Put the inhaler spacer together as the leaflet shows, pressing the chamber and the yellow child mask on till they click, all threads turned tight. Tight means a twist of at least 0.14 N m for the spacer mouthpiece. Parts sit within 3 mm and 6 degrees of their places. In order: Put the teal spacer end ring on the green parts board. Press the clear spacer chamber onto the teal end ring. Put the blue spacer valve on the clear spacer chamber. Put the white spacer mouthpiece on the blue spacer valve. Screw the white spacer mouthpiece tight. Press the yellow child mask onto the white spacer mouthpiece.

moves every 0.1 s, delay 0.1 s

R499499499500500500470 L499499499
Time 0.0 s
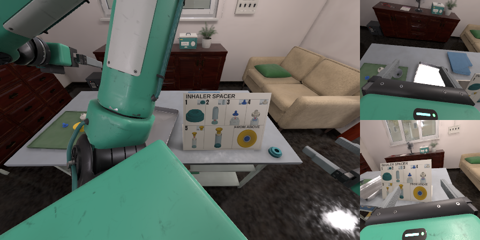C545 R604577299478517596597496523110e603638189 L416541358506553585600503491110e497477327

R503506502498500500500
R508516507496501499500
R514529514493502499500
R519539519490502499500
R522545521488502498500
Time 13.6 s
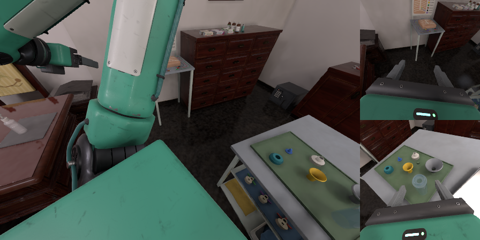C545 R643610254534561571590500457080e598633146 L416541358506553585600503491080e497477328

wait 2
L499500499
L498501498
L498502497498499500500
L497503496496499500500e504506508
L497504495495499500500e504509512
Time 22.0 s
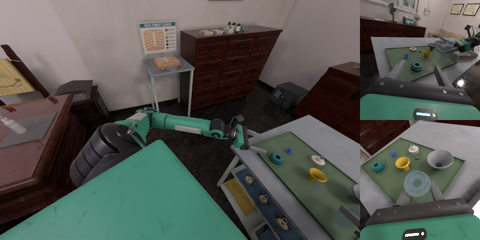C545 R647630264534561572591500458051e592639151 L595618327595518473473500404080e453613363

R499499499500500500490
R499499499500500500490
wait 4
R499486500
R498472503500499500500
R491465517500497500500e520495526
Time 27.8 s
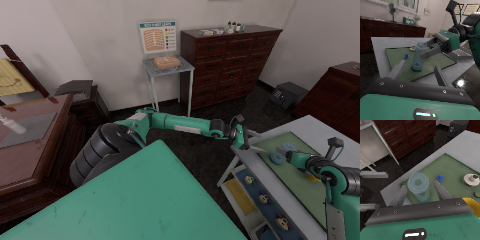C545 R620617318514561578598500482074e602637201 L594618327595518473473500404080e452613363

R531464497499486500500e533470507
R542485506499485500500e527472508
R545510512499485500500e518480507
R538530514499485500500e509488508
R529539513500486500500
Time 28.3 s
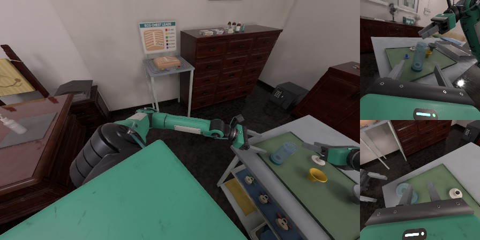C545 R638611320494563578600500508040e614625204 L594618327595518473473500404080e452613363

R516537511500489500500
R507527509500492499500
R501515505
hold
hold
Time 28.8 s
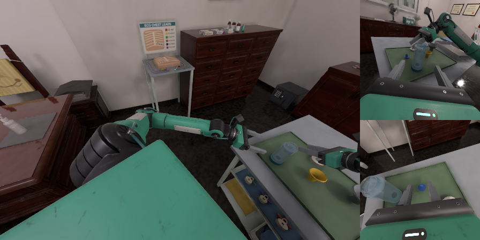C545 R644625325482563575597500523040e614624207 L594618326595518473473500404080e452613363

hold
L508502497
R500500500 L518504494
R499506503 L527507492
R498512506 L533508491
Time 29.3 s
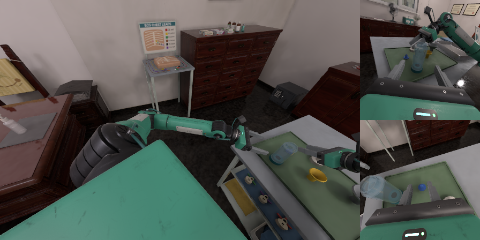C545 R645626325482563576597500523040e614624207 L600619325595518473472500404080e459617361

R497517509 L534509490e536511492
R497519510 L533509489e535509492
R497519510500500500500 L530509490
R497516508 L526508492
R497511506 L519506494
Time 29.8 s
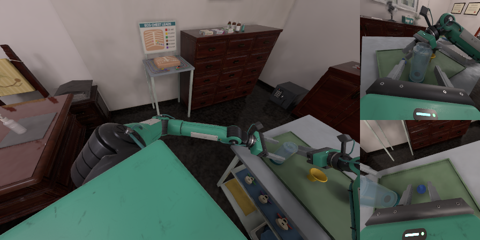C545 R643635330482563575597500523040e611626210 L617625320595518473472500404080e476622356

R498507504500500500460 L512503495500500500460
R499503502 L505501497500500500460
R499500500 L501499499500500500460
L499499499500500500460
L499499499500500500490
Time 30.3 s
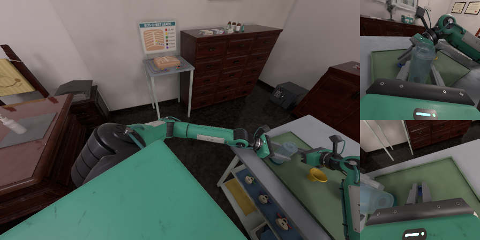C545 R642638332482563575597500523012e610626211 L622626319595518473472500404051e480622355

L499499499500500500490
L499499499500500500490
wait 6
R499499500
hold
hold
hold
R499487499
R498473498500501500500e504494504 L499500499
R495460494e506492502
R490454491500502500500e508492499
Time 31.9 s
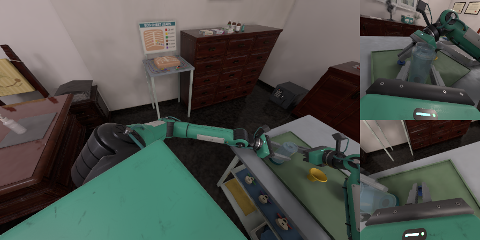C545 R642631332483563576597500522012e611624212 L622626319595517473472500404051e480622355

R486450486500502500500e509492496
R482451482500502500500e508494494
R478455477500502500500e507496491
R474460473500502500500e505498489
R470470471500502501500
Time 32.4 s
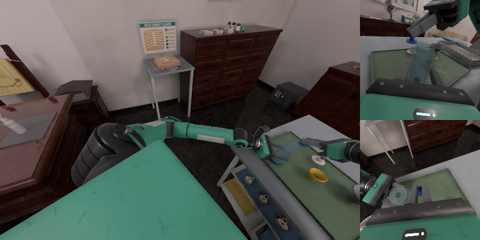C545 R633606322487563576598500518012e615622207 L622626319595517473472500404051e480622355

R469481470500502501500
R475496476
R483505483
R491506491499500500500
hold
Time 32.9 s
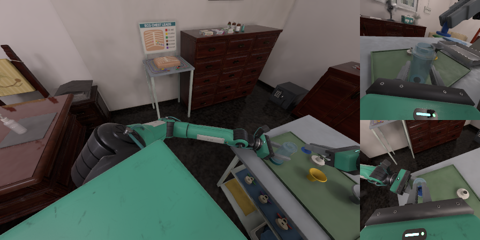C545 R621602311488563577599500515012e614626199 L622627319595517473472500404051e480622356

R499500500500500500500
hold
R499499501
R498500508
R496502516500500501500
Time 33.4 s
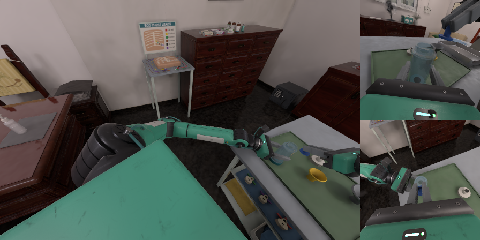C545 R621602311488563577599500515012e614626200 L622627319595517473472500404051e480622356

R495503521e495500520
R495504522
R496508516
R498511508
R499512503
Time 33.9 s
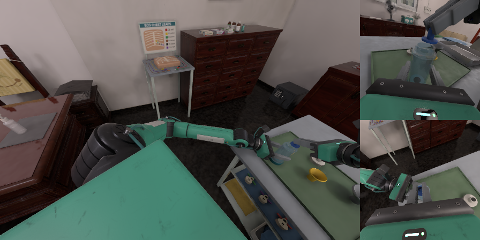C545 R619605321488563576599501515012e612626206 L622626319595517473472500404051e480622355

R499510501
R499506499
hold
hold
hold
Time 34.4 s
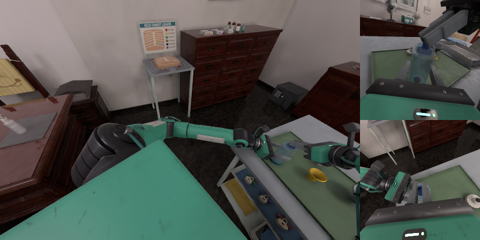C545 R619609321488563577599501515012e611628205 L622626319595517473472500404051e480622355

R500499500500500500510
R500499500500500500509
hold
hold
R500493497498500500500
R501482493495499499500
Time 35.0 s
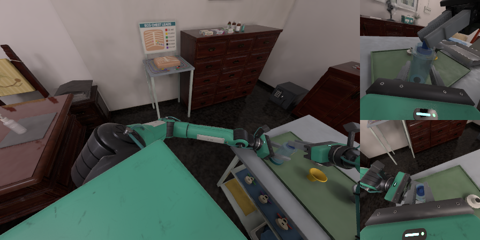C545 R619609321488564576599501515021e611627206 L622626319595517473472500404051e480622355

R512481491487496497500
R529490490476493495500e529453524
R545502491469491493540e529443530
R552514493468488491540e523443531
R556523495470486490535e515446531
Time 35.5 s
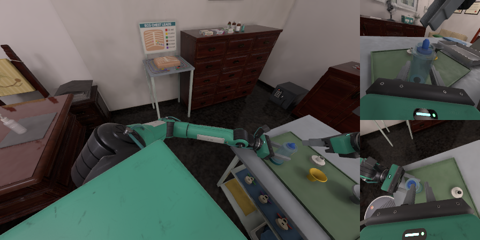C545 R634605317487588545597501526046e625603218 L622626319595517473472500404051e480622355

R555527497474486490500e506454531
R554530498479485490500
R551533500484483490500
R542532500490485492500
R527528500495488494500
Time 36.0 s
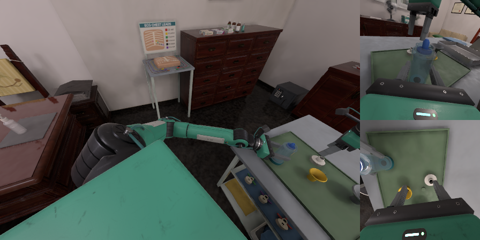C545 R662621316496600504585502552070e625583233 L622626319595517473472500404051e480622355

R513519500498492496500
R504509500
hold
hold
R499500499
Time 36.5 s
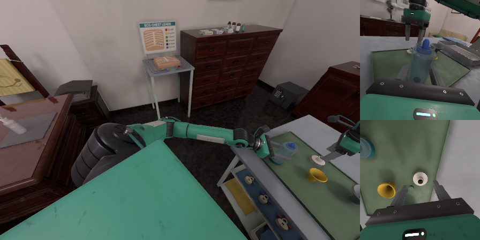C545 R668628316500600500580500560070e624583235 L622626319595517473472500404051e480622355

hold
R499500499
R499501500
hold
R498499499
hold
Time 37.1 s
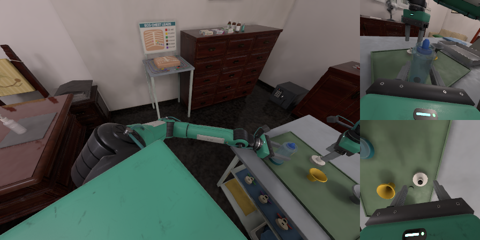C545 R668628316500600500580500560070e624583235 L622626319595517473472500404051e480622355

hold
R500506499
R500514499
R500520499
R500521499
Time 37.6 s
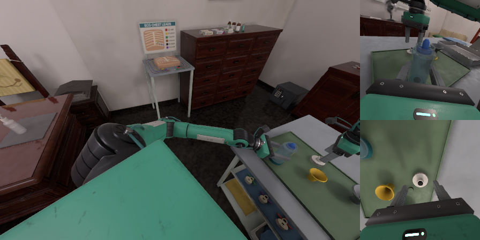C545 R668633316500600500580500560070e623585235 L622626319595517473472500404051e480622355

R500520499
R499517498
R499513498
R499508499500500500474
R499503499
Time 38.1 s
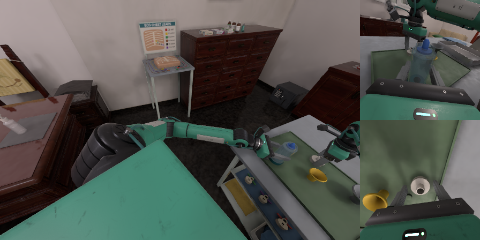C545 R668642316500600500580500560070e621588235 L622626319595517473472500404051e480622355

hold
R499499499
hold
hold
R499499499500500500490
hold
R499498499
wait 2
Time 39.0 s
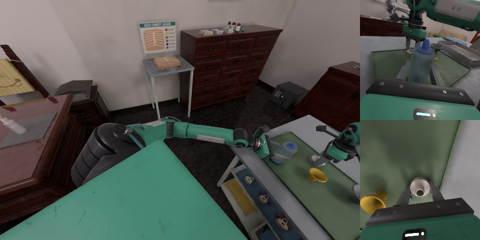C545 R668643316500600500580500560050e621588236 L622626319595517473472500404051e480622355

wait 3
R498486498500493500500
R496472499500484500500
R487461499500469499500e506491496
R476458500500456500500e506492493
R467458500500450500500e507492493
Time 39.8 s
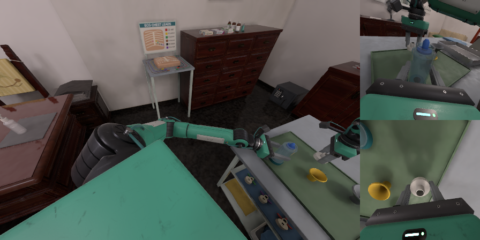C545 R664630316501600500555500583050e625585232 L622626319595517473472500404051e480622355

R462461501500448500500
R457465502500447500500
R455467502500447500500e507480496
R453470502499447500500e509467496
R452473501499448500500e508463498
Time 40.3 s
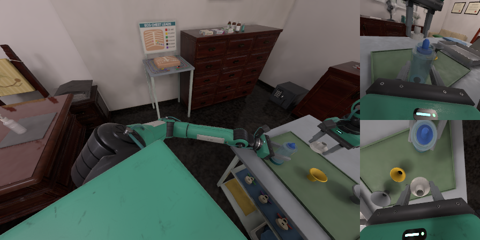C545 R643611318501600501461500592050e629575228 L622626319595517473472500404051e480622355

R452477501500449501500e505466500
R454483502500452501500e501476503
R464494501500461500500e498490507
R476504501500472500500e497503505
R489505500500485501500
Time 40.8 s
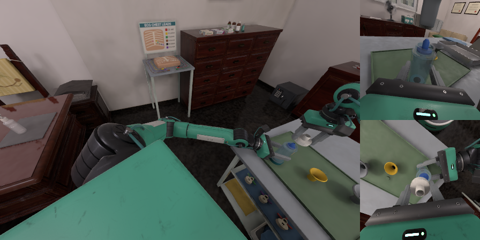C545 R621603319501600500406500533050e631566228 L622626319595517473472500404051e480622355

R496502499
hold
hold
R500505499
R501511498
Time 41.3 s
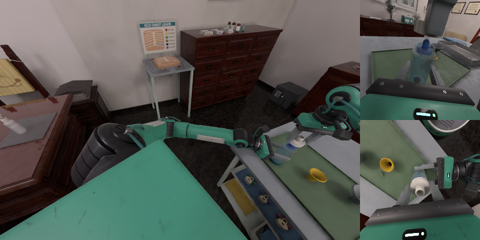C545 R619606319500600500403500525050e630567228 L622627319595517473472500404051e480622355

R501513498
R501511499
R500508499
R499506499
R499505499
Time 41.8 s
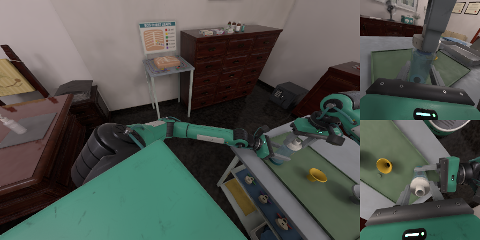C545 R619611319500600500403500525050e630570228 L622627319595517473472500404051e480622355

hold
R500501500
hold
hold
R500501500500522500500
R500501500500544500500
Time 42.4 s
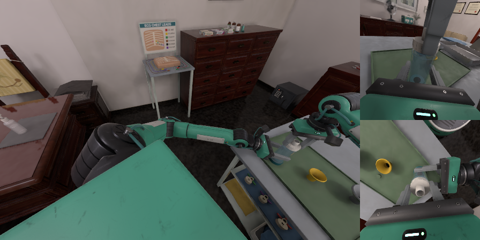C545 R620612319500600500407500536050e630570228 L622627319595517473472500404051e480622355

R500501499500553500500
R500501499500554500500
R500501499500555501500
R500501499500554501500e497512502
R500501499500553501500
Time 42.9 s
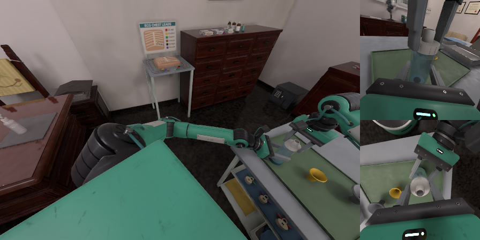C545 R619612319500600500479500598050e630573228 L622626319595518473472500404051e480622355

R500501499500554501500
R500501499500555501500e500499500
R500501499500555500500e501494500
R500501499500554500500
R500501498500554501500
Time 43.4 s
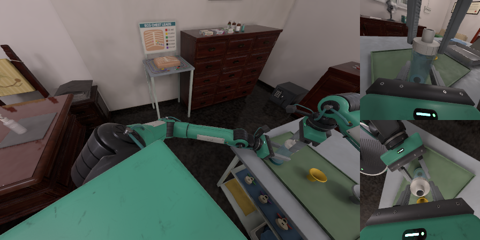C545 R619612319500600500571500570050e630574228 L622627319595517473472500404051e480622355

R500501498500554501500
R500501498500553501500
R499501498499554501500e500497501
R499501498499554501500
R499501498500553502500
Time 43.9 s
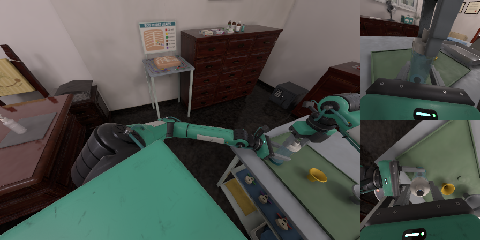C545 R620612319501600500597499477050e630574228 L622626319595517473472500404051e480622355

R499501498500553502500
R499501498500553502500
R499501499500553502500e501495500
R498501499500554502500
R498501499500554502500
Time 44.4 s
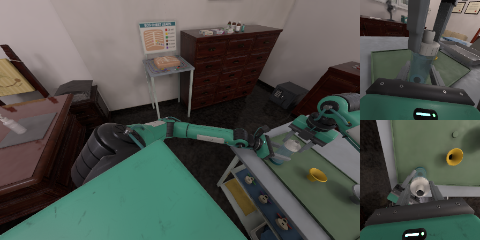C545 R620613319501600500534500406050e630574228 L622626319595517473472500404051e480622355

R498501499501553501500
R499501499501553501500
R499501499501554501500e500500501
R499501500501554501500e501496500
R499501500500553501500
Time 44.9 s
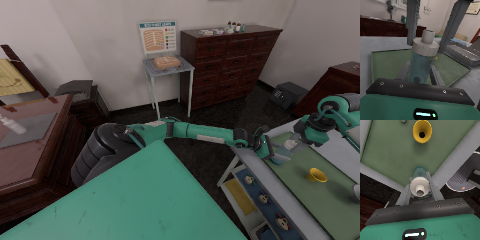C545 R620613319500600500439500421050e629574228 L622626319595517473472500404051e480622355

R499501500500546501510
R499501500501509500509
R499500499501470500500
R500499498500451499500
R500499499500447499500
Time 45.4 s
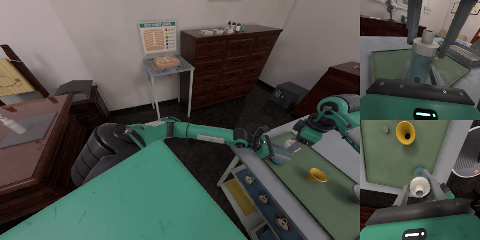C545 R620614319500600500442500419059e630574228 L622626319595517473472500404051e480622355

R499498500501447500500
R499498499501447500500
R500499499500447499500
R500499499500447499500
R499499499500447499500
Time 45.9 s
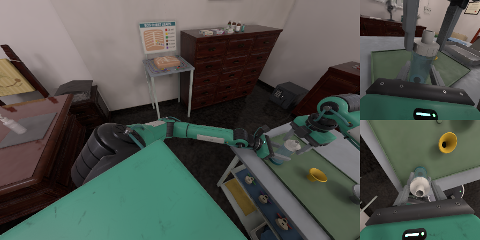C545 R619613319500600500536500407059e630571228 L622626319595517473472500404051e480622355

R499499499501447500500
R500499499501447500500
R500499499500448499500
R500499499500448499500
R500499499500448500500
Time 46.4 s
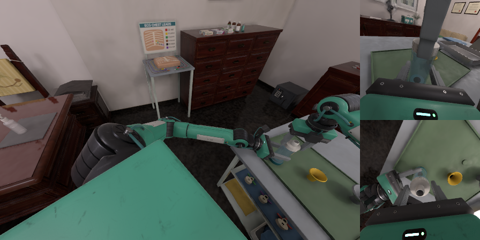C545 R619613319500600500598500479059e631568227 L622626319595517473472500404051e480622355

R500499499500448500500
R499499499501448500500
R499499499501447499500
R500500499500447499500
R500500499500448499500
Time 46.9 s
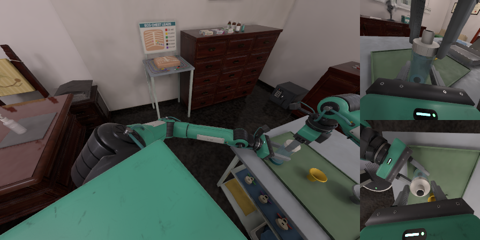C545 R619613319500600500572500570059e631566227 L622626319595517473472500404051e480622355

R500499499500448500500
R500498499500447500500
R499499499500447500500
R499499499500448500500
R499499499501451499500
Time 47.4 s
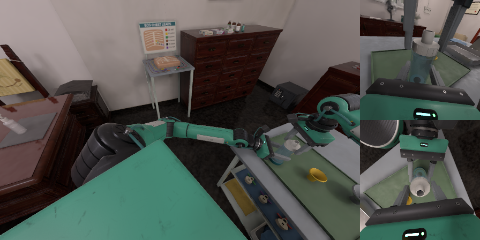C545 R619613319500600500481500598059e631564227 L622626319595517473472500404051e480622355

R500499499501470499500
R500500499500489500500
hold
hold
R499499499500521500486
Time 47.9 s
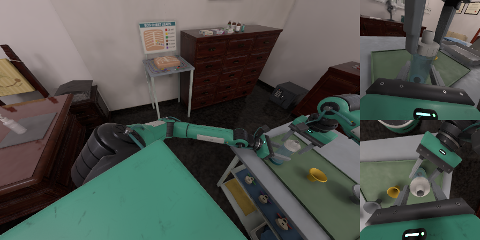C545 R620613319500600500456500590059e631564227 L622626319595517473472500404051e480622355

R499499499500543500500
R499499499500551501500
R500500499500550501500
R500500499500550500500
R500499499500551500500
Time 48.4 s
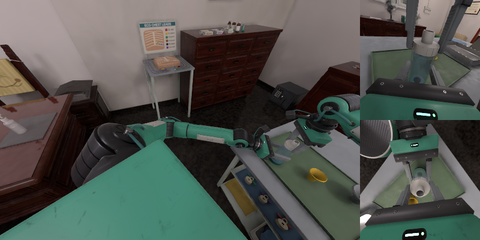C545 R619613319500600500540500591050e631565227 L622626319595517473472500404051e480622355

R500499499500552501500
R500499499500552501493
R499499499500550500500
R499499499500551501500e498507504
R499499499500551501500
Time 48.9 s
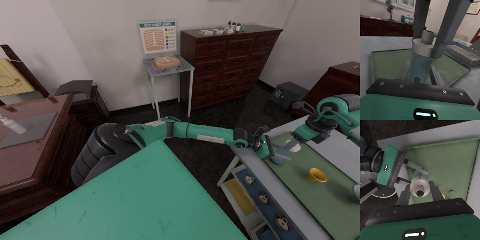C545 R620614319501600500598499519050e631567227 L622626319595517473472500404051e480622355

R499499499500551501500
R499499499500551501500
R499499499500551502500
R499499499500551502500
R499499499501550502500
